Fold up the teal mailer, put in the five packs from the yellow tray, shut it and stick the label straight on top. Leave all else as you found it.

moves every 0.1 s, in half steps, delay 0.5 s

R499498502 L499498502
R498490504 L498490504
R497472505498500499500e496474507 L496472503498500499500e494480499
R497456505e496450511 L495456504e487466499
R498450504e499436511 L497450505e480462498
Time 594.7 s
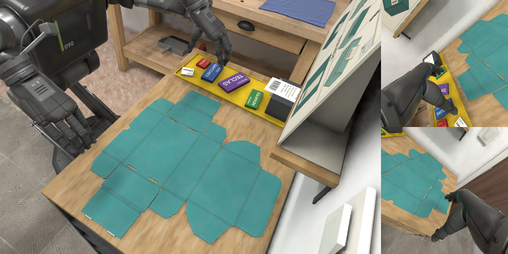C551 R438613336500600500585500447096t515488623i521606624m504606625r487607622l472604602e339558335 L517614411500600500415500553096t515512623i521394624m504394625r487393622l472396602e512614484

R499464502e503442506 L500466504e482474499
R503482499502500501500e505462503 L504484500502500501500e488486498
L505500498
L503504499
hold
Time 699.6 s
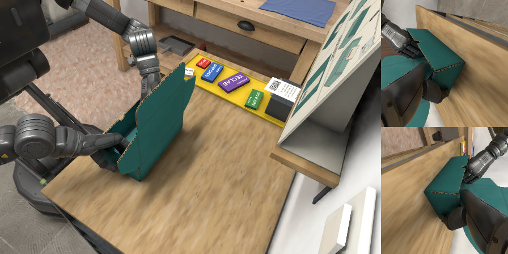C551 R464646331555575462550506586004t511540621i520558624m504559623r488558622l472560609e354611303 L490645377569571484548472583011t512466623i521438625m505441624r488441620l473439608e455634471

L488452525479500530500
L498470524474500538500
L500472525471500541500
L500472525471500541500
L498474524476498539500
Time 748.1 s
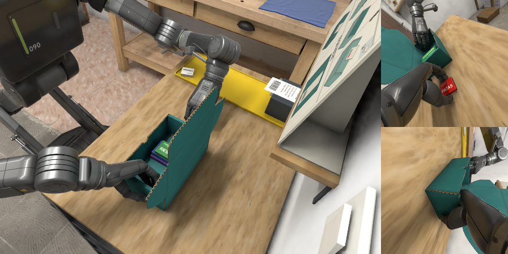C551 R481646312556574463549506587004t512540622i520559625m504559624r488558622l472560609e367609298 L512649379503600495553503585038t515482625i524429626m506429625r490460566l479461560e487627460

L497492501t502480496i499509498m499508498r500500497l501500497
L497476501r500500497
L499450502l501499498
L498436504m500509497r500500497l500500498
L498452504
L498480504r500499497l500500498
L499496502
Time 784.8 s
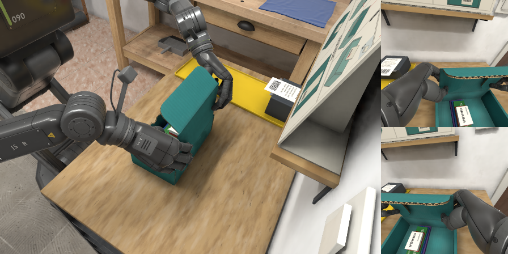C551 R499619331545574549577495436006t513540621i522560625m504562624r487565622l473561609e382602310 L518619365481574436406505533005t513459621i522440625m506438625r490457556l478458551e486602480

R471492454t501491502i500503501m500503501r500501500l500506500 L521498541500502500500t501509502i501495501m500496501r500502504l501502503
R471466454t501489502i500507501m500507501r500507500l500509500 L522512530500510500500t501511501i501491501m500492501r500501505l501502503
R472434459497500501500t500494501m500504501 L522524514500520500500t500513501i500489501m500488501l501502503
R482404483484498500500i500504500r500505500 L521530507500528500500t500517501i500484501m500484501r500499503l500501502
R492388510470496500500e517442486 L518530508500528500500t500518500i500482500m500482500r500500502l500500502e506492494
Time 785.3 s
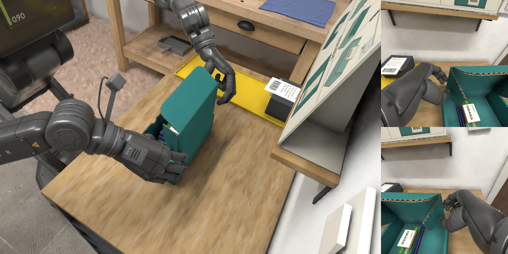C551 R494619324545575549577495436026t514528623i521569625m504570624r487569622l473569609e376601307 L521619372481575436406504533024t514471623i523431624m506432624r490459559l478460554e485601486

R501380528462494499500e534434492 L507532508500530500500t500516500i500485500m500485500r500500502
R507386536462494499500 L494534506500530500500i500492500
R524414559462494499500 L483536502499532502500t500506500l500500501
R542448580462494499500 L482536499500532500500
R557476595460494498500 L482534495500532500500l500499501
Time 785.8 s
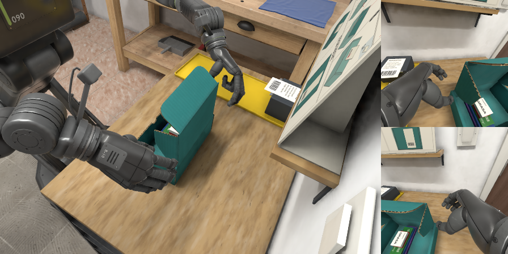C551 R489602317545579542577489438043t515518625i521576626m504576626r487577622l473578609e373592303 L527625377471575441412504548064t515492625i523412626m507413626r490460564l479462557e485600489

R561492600460494498500e591476546 L484532491500532500500
R560500602462496499500e589476554 L483526481500532500500
R559500601462496499500e589478563 L484520475500532500500
R558500603462494499500e587478571 L485514469500534500500
R554504596464494499500e578482573 L487514470500530500500
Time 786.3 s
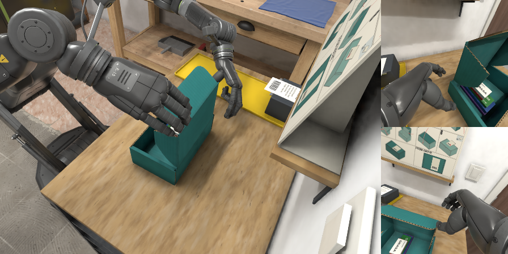C551 R497584332544589515580469449043t515518624i521576626m504576626r487577622l473578609e390581307 L523635377455574451429503570084t515503624i523404626m507404626r490460566l479461559e485604484

R534500562476496498500e550486550 L489508478500520500500
Re519494520
R496496500
hold
hold
